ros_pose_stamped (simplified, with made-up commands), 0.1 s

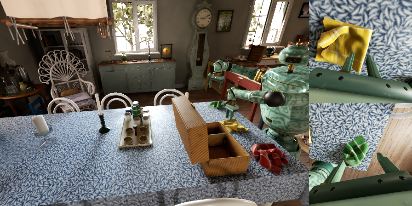R 499 -308 192, 1 -1 -100, 52 -86 1, 90. L 495 -23 44, -1 7 -100, 15 -99 -7, 34. Base. Camera 1157 922 683, -6 -90 -44, -100 9 -3
right_pose: {position: {x: 0.4989, y: -0.3075, z: 0.1917}, orientation: {x: 0.963, y: 0.269, z: 0.002, w: 0.004}}
right_gripper: {position: 0.0896}
left_pose: {position: {x: 0.4954, y: -0.0226, z: 0.0437}, orientation: {x: -0.996, y: -0.076, z: 0.000, w: 0.037}}
left_gripper: {position: 0.0338}
base: {forward: 0.0000, left: 0.0000, turn_left: 0.000}

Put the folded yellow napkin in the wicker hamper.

right_pose: {position: {x: 0.4991, y: -0.3076, z: 0.1916}, orientation: {x: 0.963, y: 0.269, z: 0.002, w: 0.004}}
left_pose: {position: {x: 0.4959, y: -0.0228, z: 0.0380}, orientation: {x: -0.996, y: -0.076, z: 0.000, w: 0.036}}
base: {forward: 0.0000, left: 0.0001, turn_left: 0.000}
